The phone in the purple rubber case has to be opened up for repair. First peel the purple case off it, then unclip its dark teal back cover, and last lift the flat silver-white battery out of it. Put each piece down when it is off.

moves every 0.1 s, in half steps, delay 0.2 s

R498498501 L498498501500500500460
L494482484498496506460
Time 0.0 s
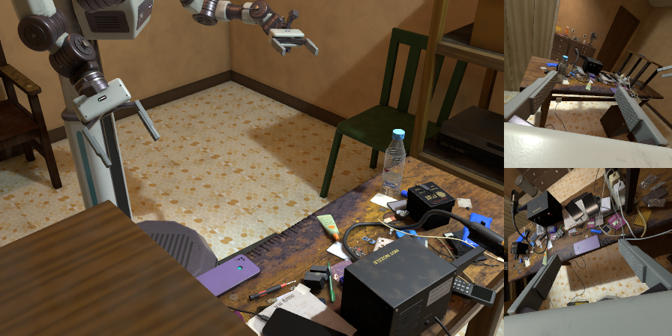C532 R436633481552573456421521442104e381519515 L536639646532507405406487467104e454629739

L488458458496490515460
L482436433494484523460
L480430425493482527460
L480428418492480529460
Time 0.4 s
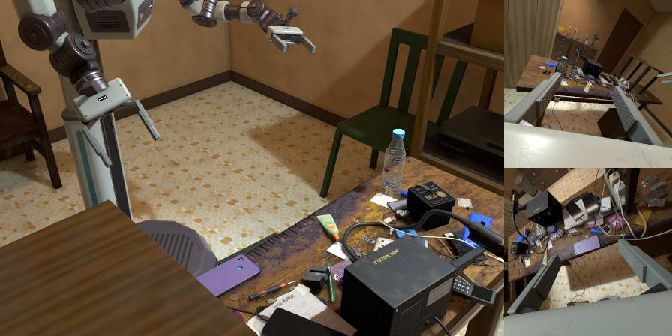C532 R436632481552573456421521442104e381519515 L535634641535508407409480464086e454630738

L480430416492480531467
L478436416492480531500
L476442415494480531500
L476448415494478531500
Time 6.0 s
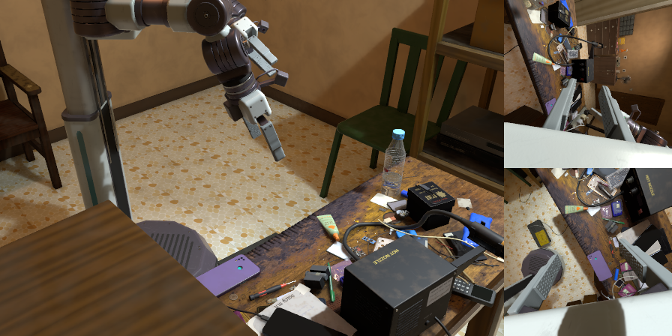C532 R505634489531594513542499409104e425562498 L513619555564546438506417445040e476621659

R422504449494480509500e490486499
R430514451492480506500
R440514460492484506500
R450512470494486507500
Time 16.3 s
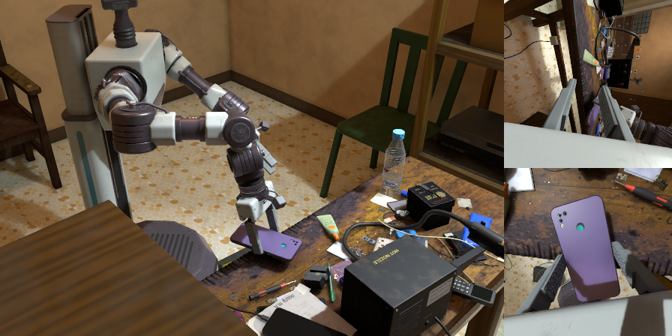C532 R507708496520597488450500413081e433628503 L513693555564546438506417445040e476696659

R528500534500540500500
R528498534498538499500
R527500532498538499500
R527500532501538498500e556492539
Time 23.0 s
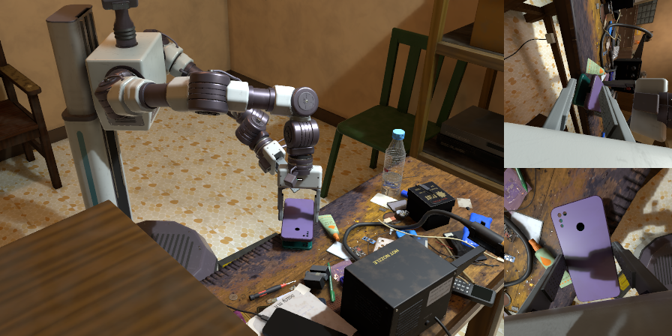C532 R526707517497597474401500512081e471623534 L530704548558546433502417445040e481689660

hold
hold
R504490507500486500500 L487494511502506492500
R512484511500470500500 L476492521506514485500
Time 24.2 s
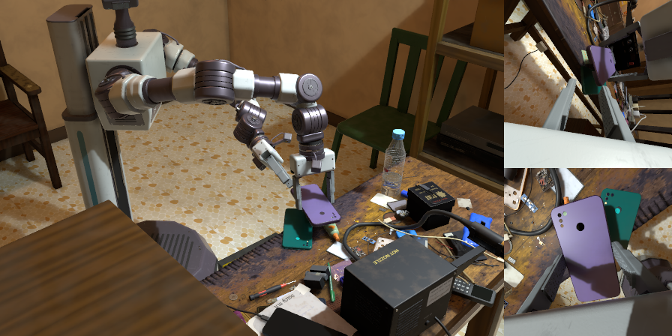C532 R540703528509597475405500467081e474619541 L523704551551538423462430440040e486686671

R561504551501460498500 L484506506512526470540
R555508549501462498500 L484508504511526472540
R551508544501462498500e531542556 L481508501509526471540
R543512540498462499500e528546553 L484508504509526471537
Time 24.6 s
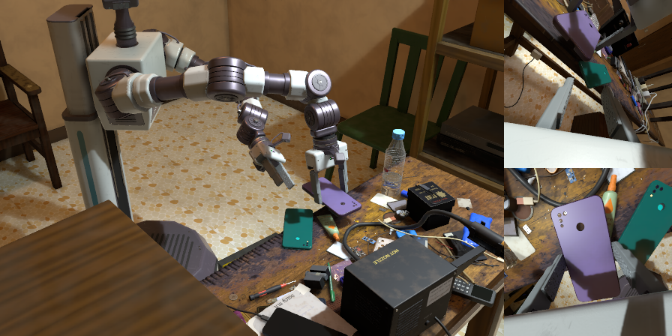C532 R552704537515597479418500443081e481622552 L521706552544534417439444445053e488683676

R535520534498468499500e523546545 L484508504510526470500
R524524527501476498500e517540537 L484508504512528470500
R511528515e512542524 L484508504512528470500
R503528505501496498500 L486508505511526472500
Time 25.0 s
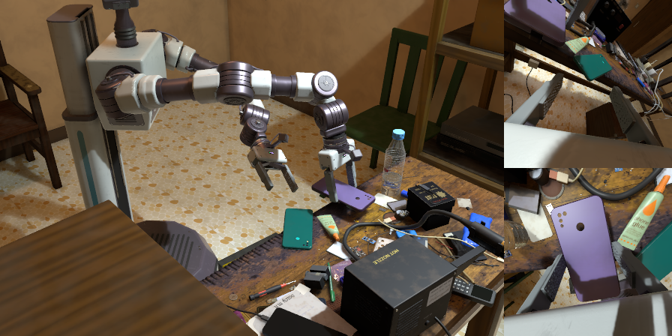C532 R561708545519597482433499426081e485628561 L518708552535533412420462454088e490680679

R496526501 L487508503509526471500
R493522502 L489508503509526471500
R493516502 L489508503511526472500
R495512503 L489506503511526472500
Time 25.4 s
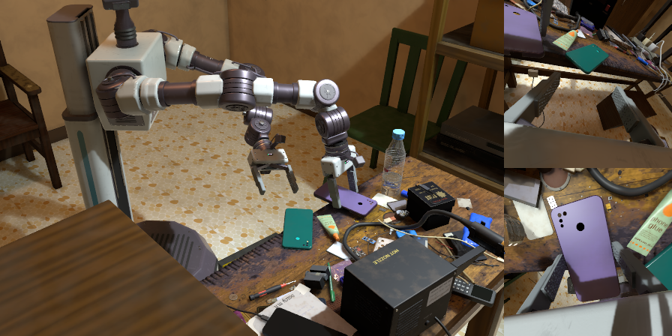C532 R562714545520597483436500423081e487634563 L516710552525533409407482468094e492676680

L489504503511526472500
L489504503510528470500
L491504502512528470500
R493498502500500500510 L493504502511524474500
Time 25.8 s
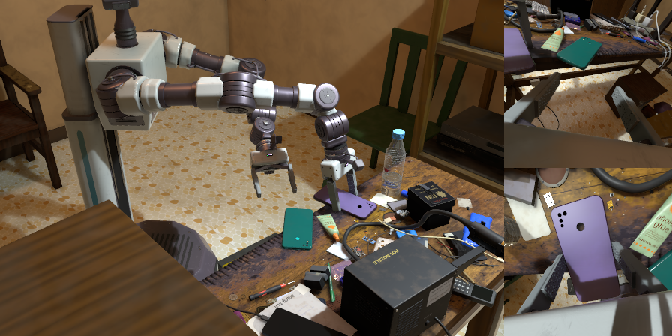C532 R563716546520596483436500423081e487635563 L514711553516537408401503484094e493671680

L495500503506516483500
hold
R494500500
hold
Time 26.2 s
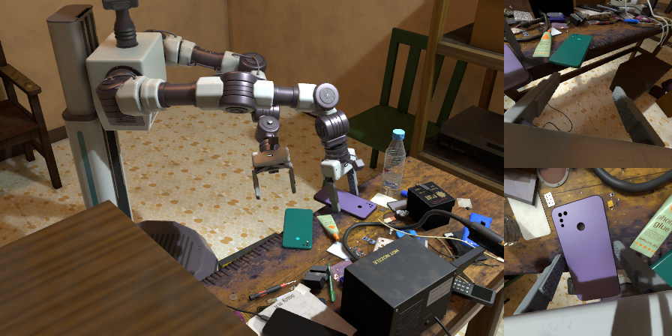C532 R563715546521596484436501423090e487635562 L513712553508540409402519499094e495665678

hold
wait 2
L498498499
hold
L498500499
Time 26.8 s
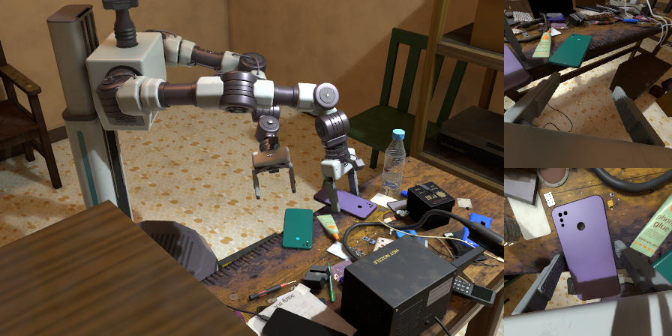C532 R563715546520596483436500423090e487635563 L513712553508540409402519499094e495665678

hold
hold
hold
R494488500
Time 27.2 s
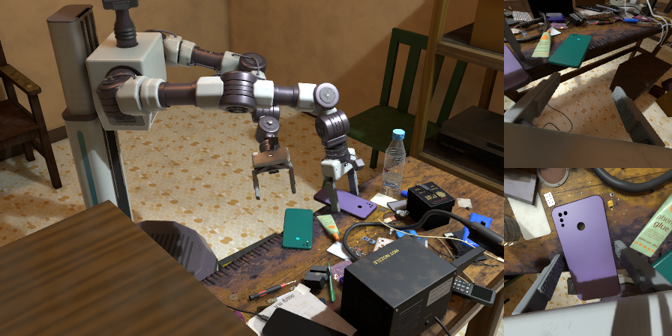C532 R563715546520596483436500423090e487635563 L513713553508540409402518499094e495665678

R494476500
R494460500
R492458500500502500509
R487460495498516499500
R476470488498530499500
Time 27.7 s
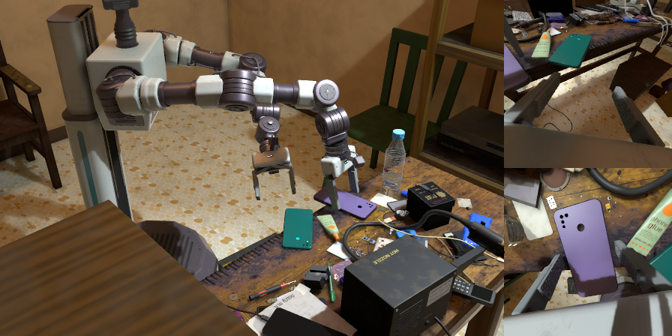C532 R562712545520597483436500423091e486633563 L513713553508540409402518499094e495665678

R463478476496540499500
R449482464496542499500
R435490454496542499500
R429492449496540499500
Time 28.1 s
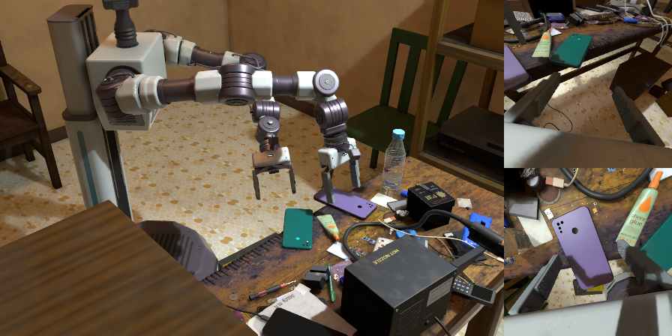C532 R559706543518596479424500435100e486630562 L513713553508540409402518499094e495665678

R423496445496540499500e468480432
R422500443496542499500e466478440 L502496499
R423504445496542499500e469482451 L516496486
R425506446496542499500e473486460 L533496469
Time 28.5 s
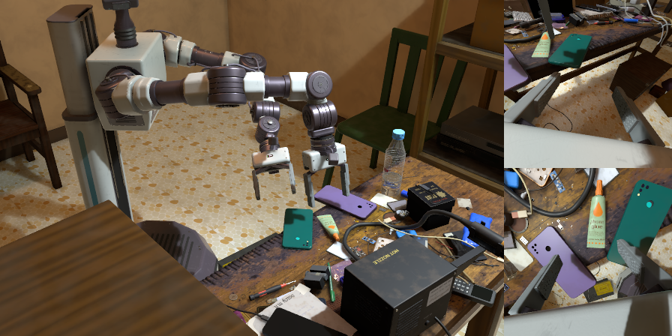C532 R547704532512595472409499459100e480625548 L513713553508540409402518499094e495665678

R432508451496542501500e478492472 L543496460
R441506458496542499500e489498481 L544496458
R454506471496540499500 L541496463
R467504483498538499500 L533496469
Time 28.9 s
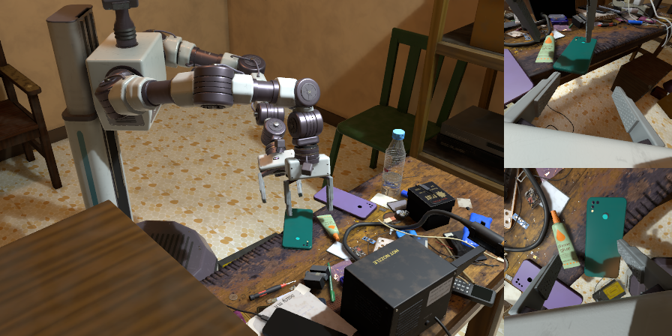C532 R533706521504595468401500487100e473621538 L518712547508540409402518500094e494665671

R483502494498524501500 L521496483
hold
R497498503500502500500
hold
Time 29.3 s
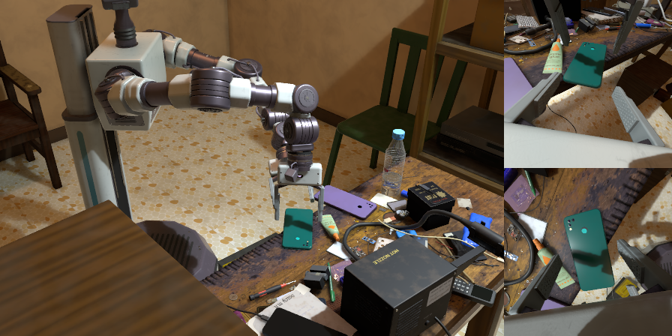C532 R526707517497594466401500511100e472622536 L525712541508540409402518500094e491665661

R496498501500500500500
hold
R498500501500500500489
R498516501500500500500
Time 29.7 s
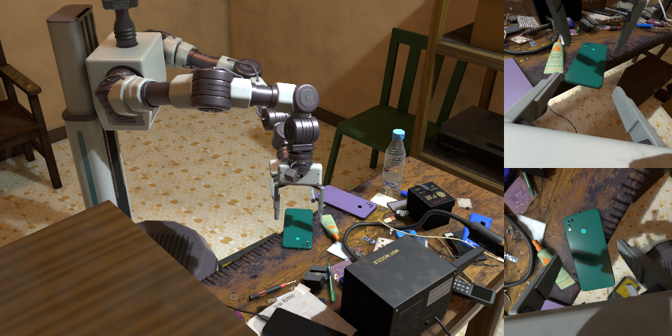C532 R526707517496594466401500512100e472622537 L526712541508540409402518499094e491665661

R498534499
R498540499
R499532502e512518509
R497522503
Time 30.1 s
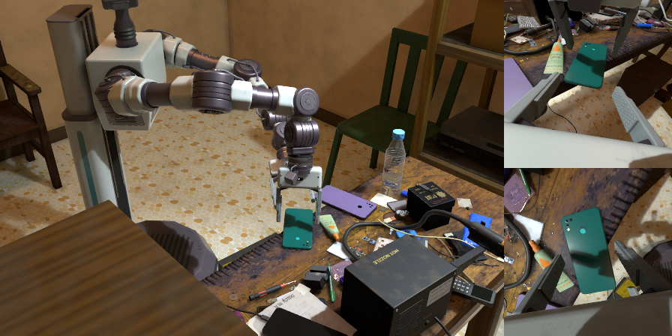C532 R526711517496594466401500512089e473624536 L526712541508540409402519499094e491665661

R497514503
hold
hold
hold
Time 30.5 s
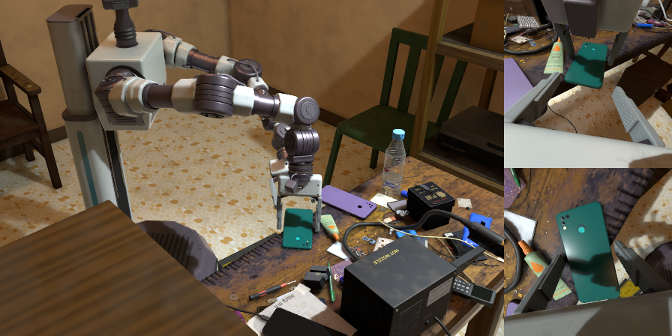C532 R526715517496594466401501512089e474626537 L526712541508540409402519499094e491665661

R496500501
R496494501499500504477
R496492501
R498494501499500502500
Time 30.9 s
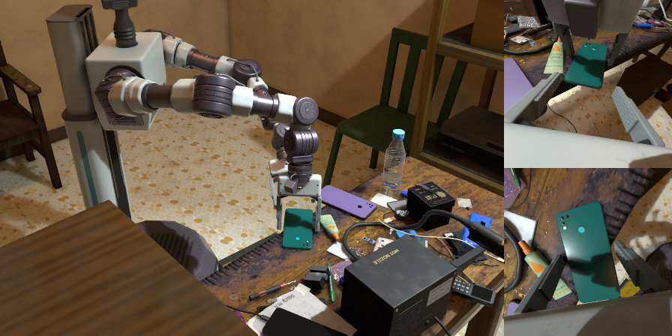C532 R526716517497594466401501512089e474626536 L526712541508540409402518499094e491665661

hold
hold
hold
R498496501500498500500
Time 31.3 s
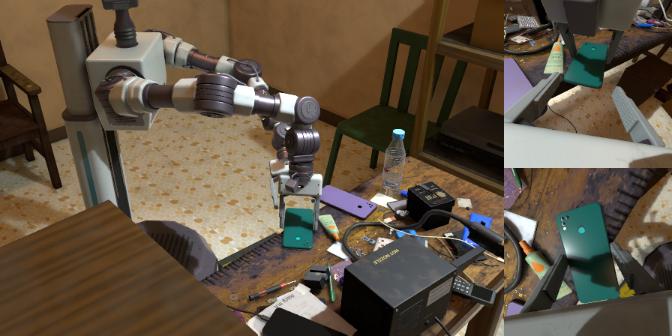C532 R526715516496594465401500512076e474626537 L526712541508540409402518499094e491665661

R496492501500496500500
R496490501500490500500 L497498497
R494490500500484500500 L497506479
R494494498500480500500 L495512457501500498500
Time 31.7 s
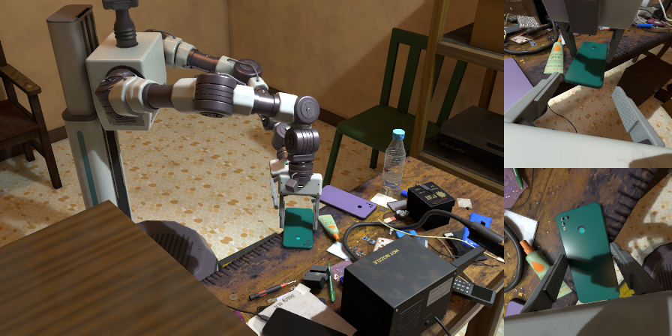C532 R526714516496594466401500510076e474625537 L526712541508540409402518499094e491665661

R494498498501486498500 L494512451
L495506457
L499500479
hold
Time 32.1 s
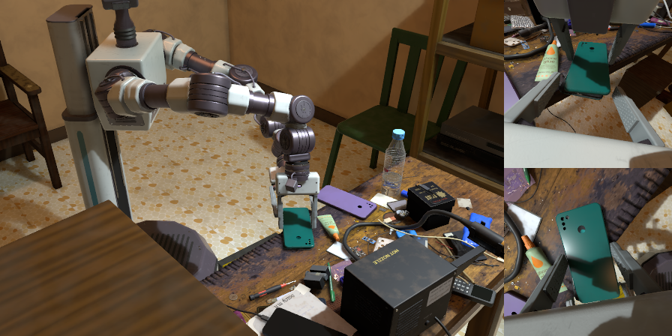C532 R526714515500594465400500499076e471624534 L525714533508540409402519500094e487666652

L499496504
L497498503498500499472
R498498501
hold
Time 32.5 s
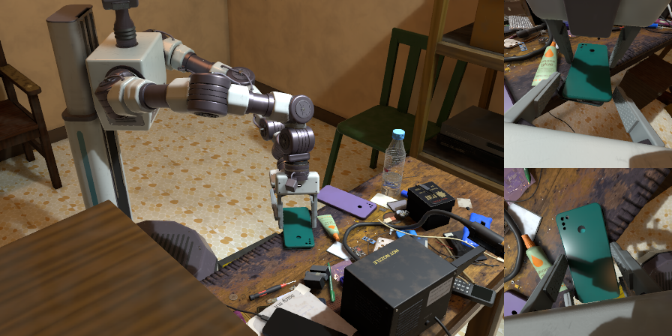C532 R526714516500594465400500499076e471623533 L526714531508540409402519499094e485667648

hold
L497496503
hold
hold
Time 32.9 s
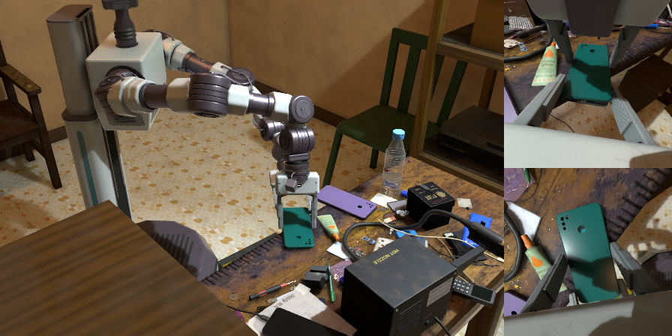C532 R526714516500594466400500499076e471624533 L526715531508539409402519499076e485667648

hold
L497496503500500500500
hold
L497496503500500500519
R498498501498500499500
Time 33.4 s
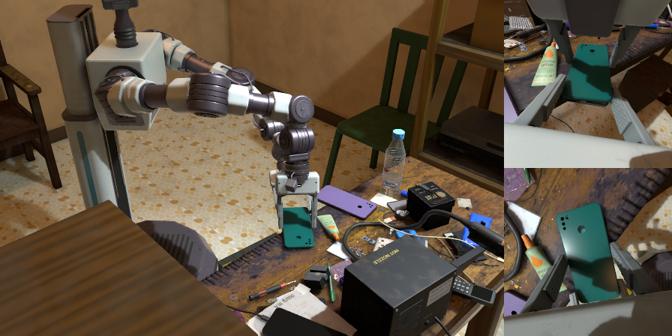C532 R526714516500594466400500499076e471623533 L526715531509540409402519499075e485667648

L497498503
L497498503
hold
hold
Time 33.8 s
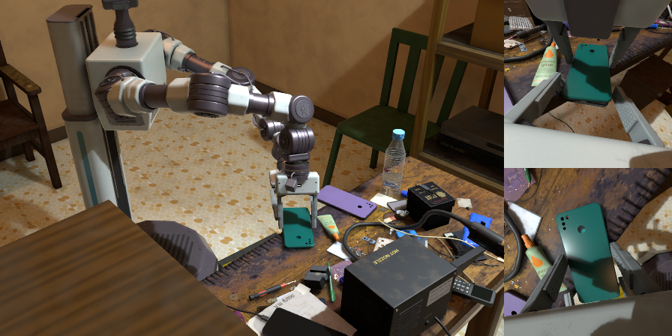C532 R526714516500594465400500499076e471623533 L526714531508540409402519499094e485667648

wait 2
L498496508
L497492534
R498496501 L499484562
R499486504 L498478570
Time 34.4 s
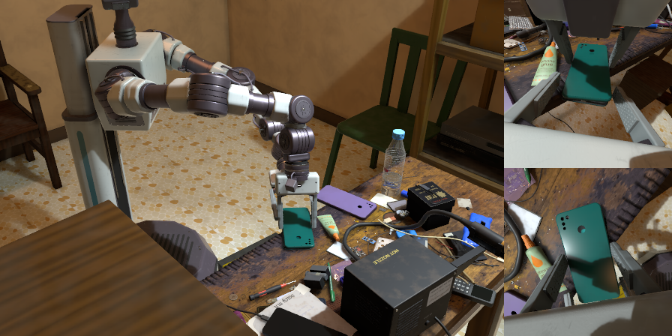C532 R526714516500594465400500499076e471623533 L525714531508540409402519499094e485667648

R499474504 L496478555
R498462501 L494486530
R496458499
R498468501 L495498503
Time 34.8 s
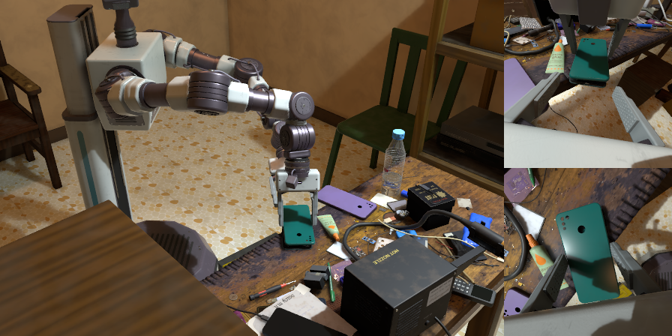C532 R526711516500594465400500499076e471622534 L526711543509540409402519499094e491665663

hold
L499498504
R498498501
hold
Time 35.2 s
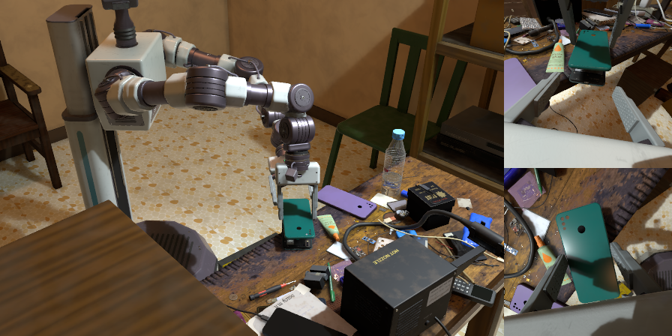C532 R526706516500594465400500499076e470619534 L525711543509540409402519499094e492664664

R483496485500494500500 L501494504501492498486
R463492459500484500500 L508486510501478496500
R439492431500478500500 L516474510503466497500
R425498415500478500500 L521466506503462495500
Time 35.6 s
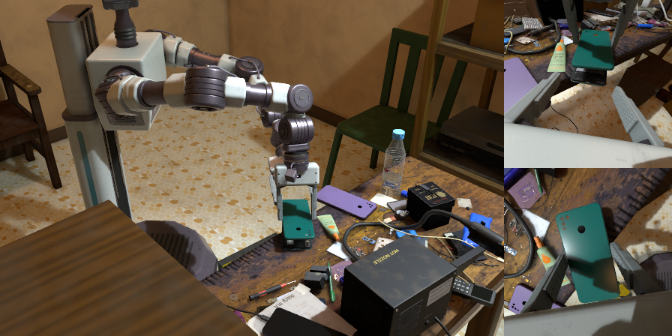C532 R524706514501594465400500497076e469619533 L526710544512540409402520496090e492664665

R420506411500482500500 L525462500503462495500
R422512412500482500500e415512430 L526466496502462494500
R432518420500484500500e420520440 L526468496502462494500
R444524436500486500500e436536451 L521476499502462494500
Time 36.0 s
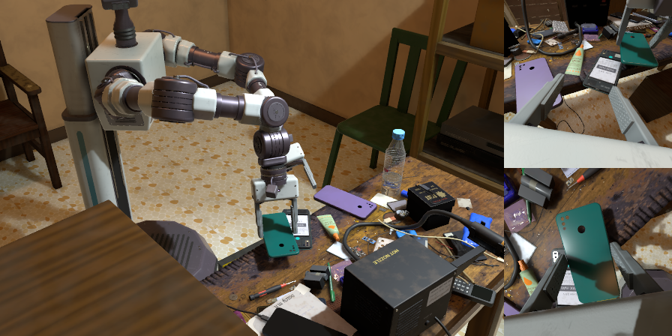C532 R510707497506594466402500483076e453619517 L530704544535541416407523472080e493661666

R463528459500490500500 L514482502501470496500
R480528482 L507492504501482498500
R494522498
R499516504
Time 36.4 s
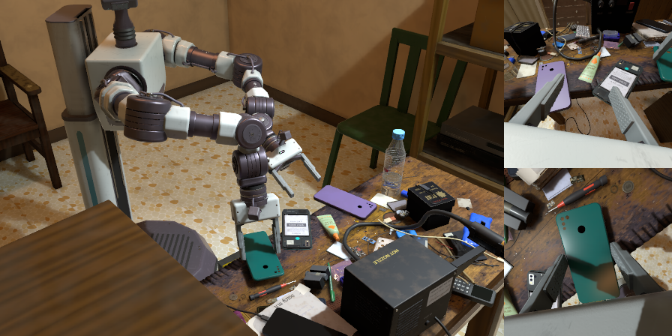C532 R501712486509594467404500474076e439624506 L534700543554540426416526452080e492659661

R499510504
hold
R498498501500500500510
hold
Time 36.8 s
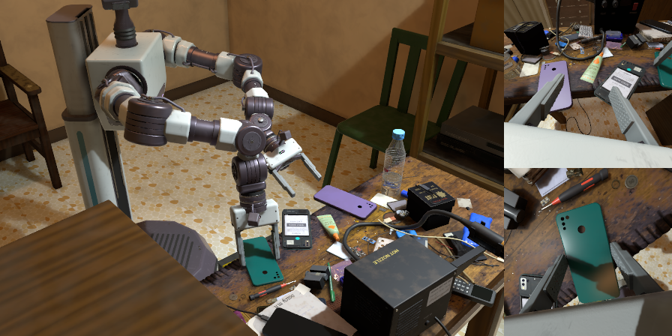C532 R501716486509594467404500474076e439626506 L535700544555540427417526451080e492659660

hold
hold
hold
hold
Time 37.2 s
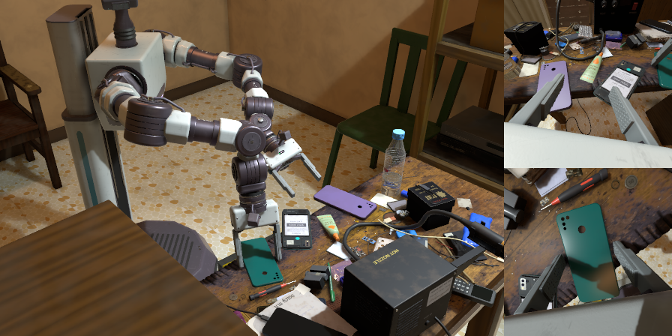C532 R501715486509594467404500474086e439626506 L535701544555540427417526451080e492659660

hold
hold
R499498502 L499496504
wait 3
R499484504
R499472504
R499460504
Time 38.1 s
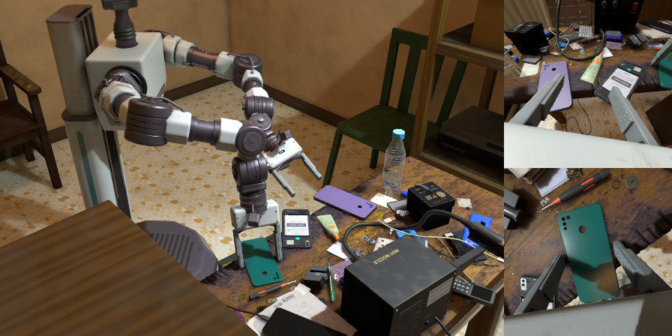C532 R501715486509594467404500474086e439626506 L535700544555540427417526451080e492659660

R500458506500500500483
R519460532508508500500
R540468562514516502500
R560478588518520503500
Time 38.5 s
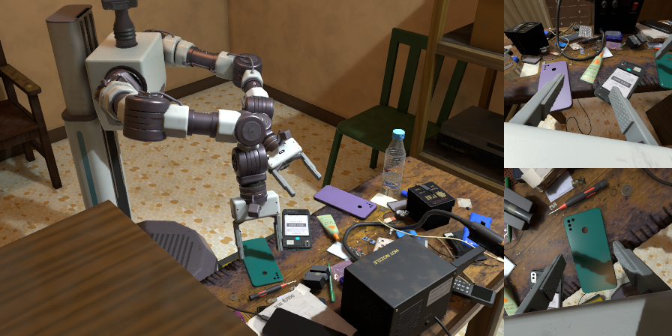C532 R501708486509594467404500474082e438624506 L535700544555540427417526451080e492659660

R568488598515518504500
R571498601516516502500
R569502600516516502500
R561506590518518503500e578504574
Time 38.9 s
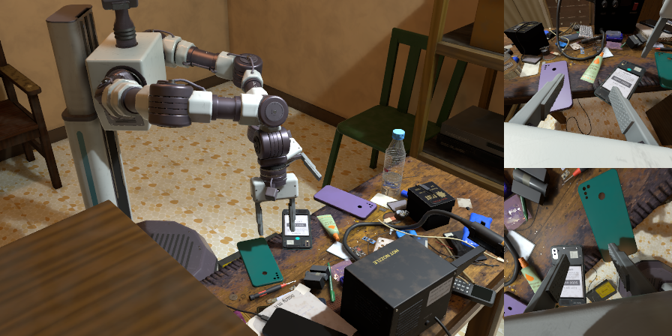C532 R513705503504597477401500486069e451620515 L535700544555540427417526451080e492659660

R550506577516518502500e565502568
R529504547512512501500
hold
hold
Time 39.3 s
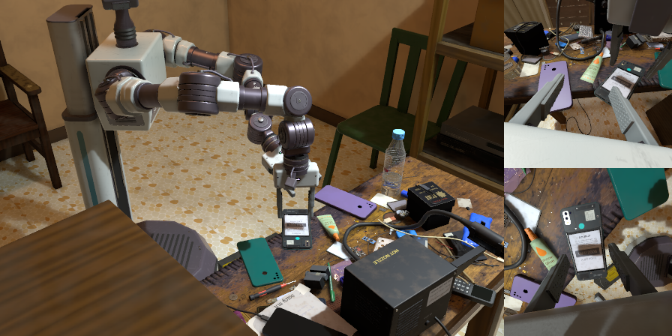C532 R525706519500599488400500498069e466620528 L535700544555540427417526451080e492659660

hold
hold
R497518495498506499500 L506510493500504500500
R494540490499512498500 L513520481500506500500
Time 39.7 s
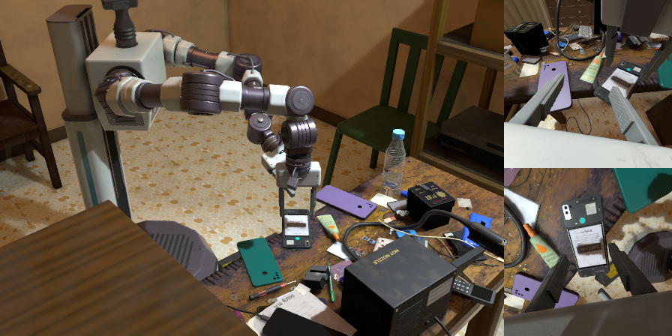C532 R526707520500599489400500499069e467621530 L535700544555540427417526451080e492659660

R494548490501512498500 L517526475500506500500
R495534495 L515522475500506500500
R496518501500502500500 L513518483500506500500
R495508503 L509512490
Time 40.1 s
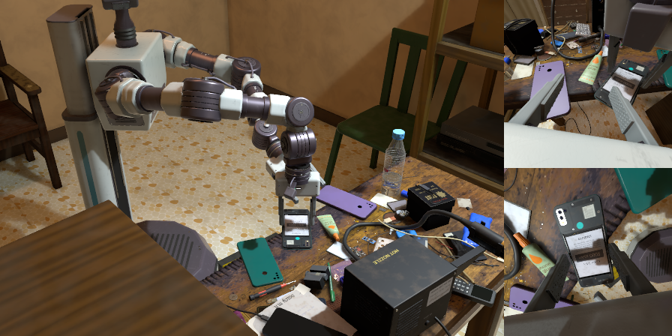C532 R525714518500599489400500505069e467625528 L538705540553541425415526454080e490661656

R495506505499500502500 L503506495500502500500
R495508503501500502500
hold
hold
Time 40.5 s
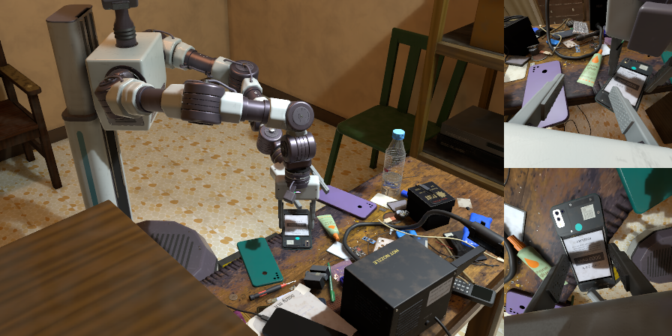C532 R525715518499599489400500505069e468626528 L539707537551541424414526457080e488663653

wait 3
L499500502
L500500500
hold
hold
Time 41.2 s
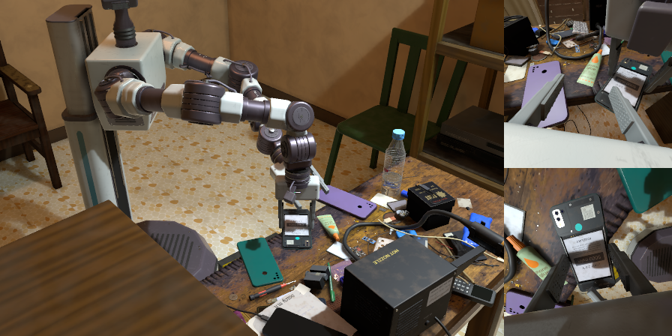C532 R525715518499599490400500505069e468627528 L539707537551541424414526457080e488663652

hold
L498506499
L501512498
L498516499
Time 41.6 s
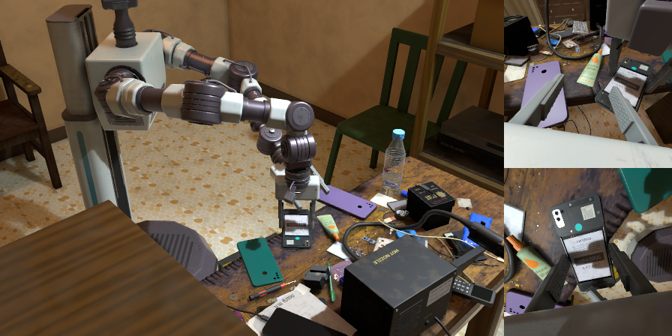C532 R525715518499599490400500505069e468627528 L539707537551541424414526457080e488663652

L499510502
L499508502
hold
hold
